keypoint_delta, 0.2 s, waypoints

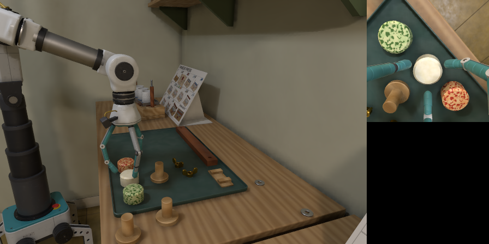R -159 370 658, 0 100 0, -59 0 81, 64, tips 0 -39 200, 33 19 200, -33 19 200. Base. Camera 426, 0 32 95, 100 -1 0

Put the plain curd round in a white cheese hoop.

R501515500502500496497500503t500500500i500500500m500500500 B500501500
